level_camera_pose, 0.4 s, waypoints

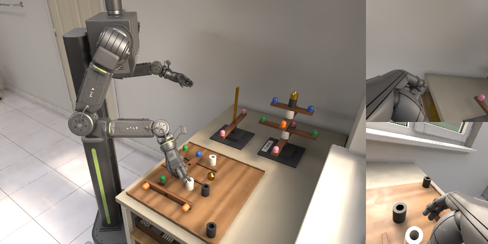R 9 663 768, 45 89 4, 8 0 -100, 51, tips 13 8 105, 20 71 106, 5 71 106, -8 34 55, -18 33 49. L 21 542 1415, 65 51 -57, -58 -15 -80, 81, tips 13 10 103, 18 -89 104, 3 -90 105, -11 -90 102, -24 -88 86. Base. Camera 742, 0 49 87, 100 1 0
R502666442545589504508500400051t500500500i500500500m500500500r500500500l500500500 L505636604565551443442485420081t500500500i500500500m500500500r500500500l500500500 B500500500

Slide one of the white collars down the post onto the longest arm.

R505675443545589504508500400041t500504500i500495500m500492500r500500499
